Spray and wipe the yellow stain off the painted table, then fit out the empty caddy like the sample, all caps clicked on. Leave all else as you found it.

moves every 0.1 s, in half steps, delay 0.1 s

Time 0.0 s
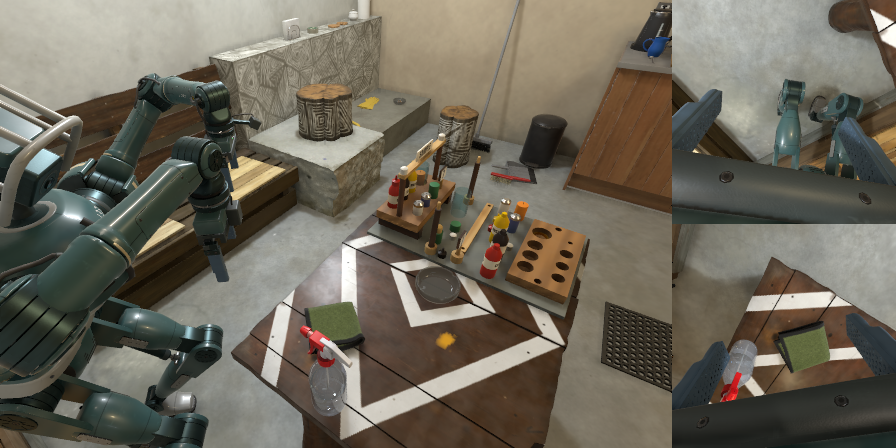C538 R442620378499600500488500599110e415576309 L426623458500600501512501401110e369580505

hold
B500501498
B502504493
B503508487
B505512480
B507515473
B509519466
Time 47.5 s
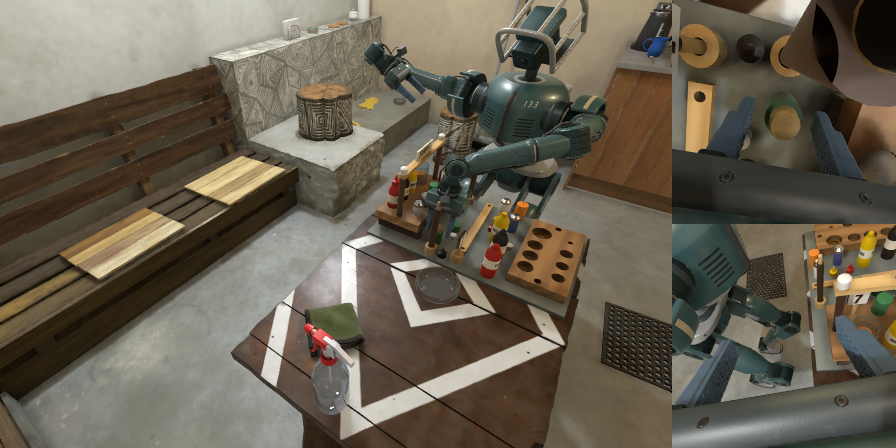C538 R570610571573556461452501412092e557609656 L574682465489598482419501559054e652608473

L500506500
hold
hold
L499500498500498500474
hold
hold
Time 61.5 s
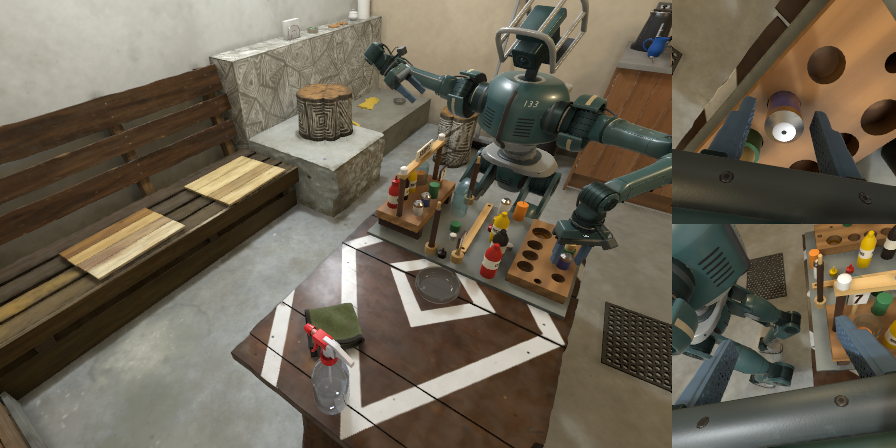C538 R570610571573556461452501412092e557609656 L655678430501600500401501510052e723612458

L488450548500526500500
L486468564500534500500
L485476569500538500500
L485484569500538500500
L483490570502538499500e493488500
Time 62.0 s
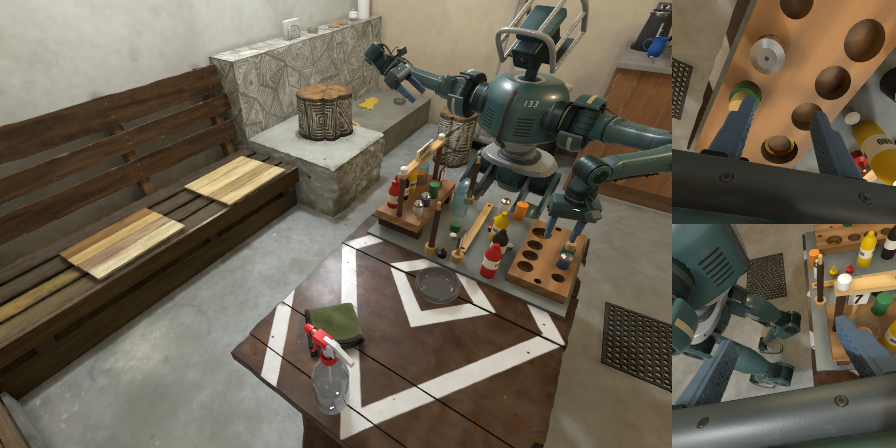C538 R570610571573556461452501412092e557609656 L652667443501600499407501536052e724609459

L484496572502538499500e490486499
L483498573500538500500
L483500573500538500500
L484500572502538499500
L484502572502538499500
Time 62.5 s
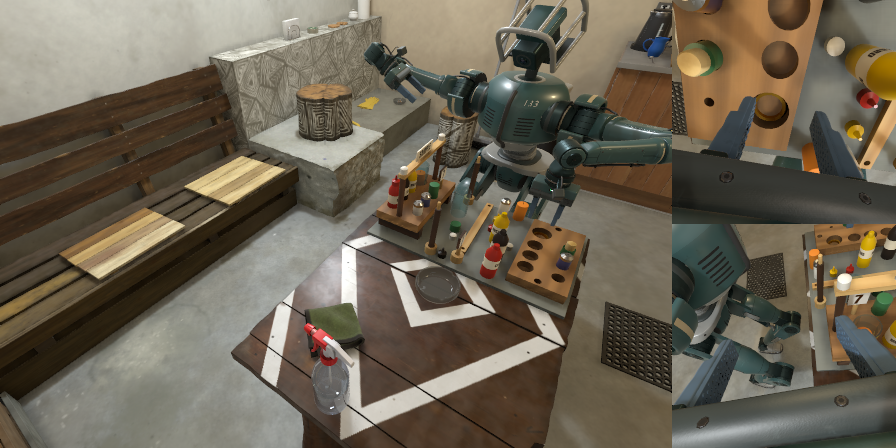C538 R570610571573556461452501412092e557609656 L647666462501600499424502565052e722607459

L484502572500538500500
L484504572501536502500
L484506572501536502500e461484499
L481506571502538499500
L481508571500538500500
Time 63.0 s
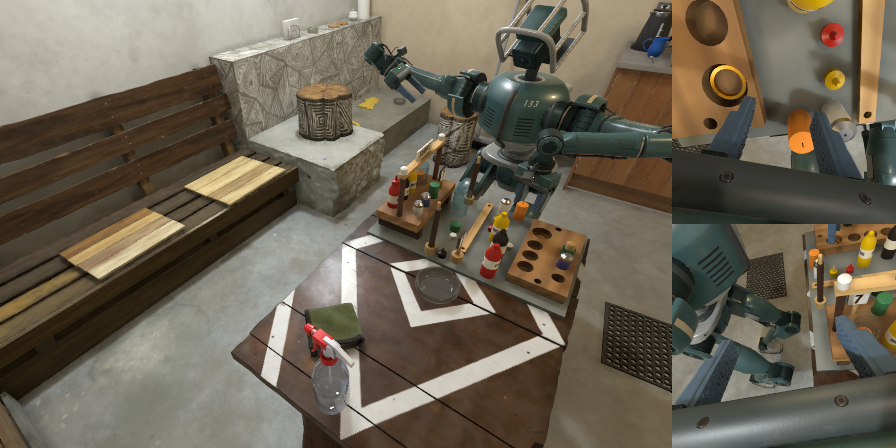C538 R570610571573556461452501412092e557609656 L643667481501600498451502587052e714604457

L485510569500536500500
L485512566500534500500
L488510555502530499500
L489508543503524501500
L496504527501514502500e479492504
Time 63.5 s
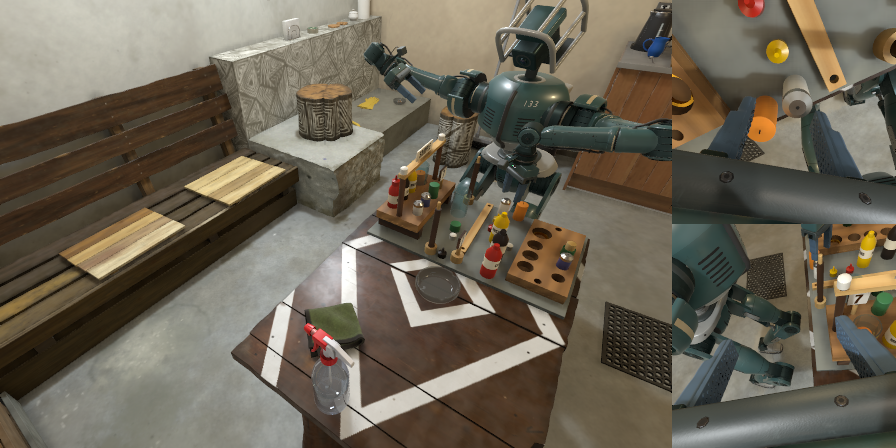C538 R570610571573556461452501412092e557609656 L639670498501600498480502598052e700601457

L498502511
hold
L499500498502500499500
hold
hold
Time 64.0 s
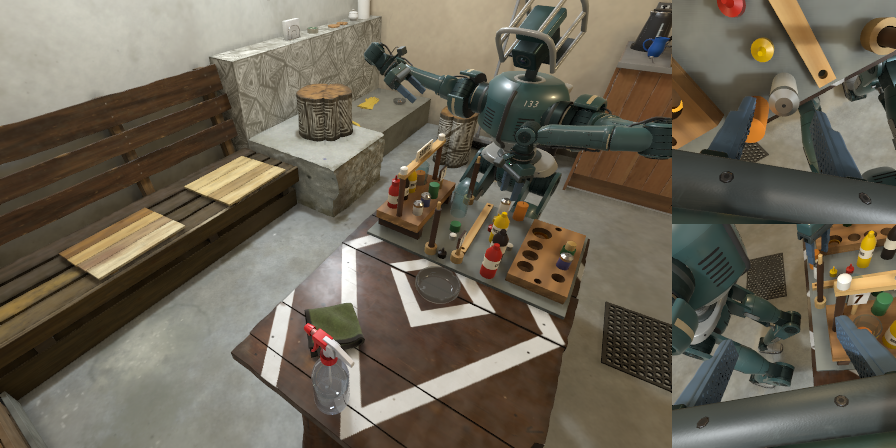C538 R570610571573556461452501412092e557609656 L638670500500600499484501599052e697600457

L500504500
L500528500
L500552500
L501558502
L501548502
